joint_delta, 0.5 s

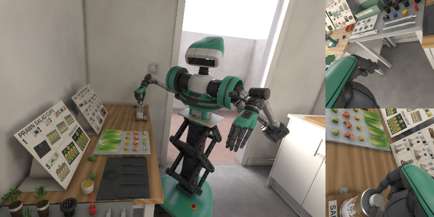R joints -48 13 84 131 92 -90 -46, 133 -490 952, 0 0 -100, 97 23 0, 17, tips 13 25 124, 17 68 125, 6 44 72, -10 41 63, -21 40 58. L joints -6 56 43 134 67 -97 18, 371 386 1064, 0 0 -100, -100 0 0, 96, tips 15 12 123, 21 -106 124, 4 -106 125, -13 -107 122, -28 -104 102. Torso joints 270. Base. Camera 1052 570 1397, -71 -62 -33, -68 73 10

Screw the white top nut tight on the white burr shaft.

R500500500500500500500483t490514499i510487498m500500500r500500499l500500500 B500500500
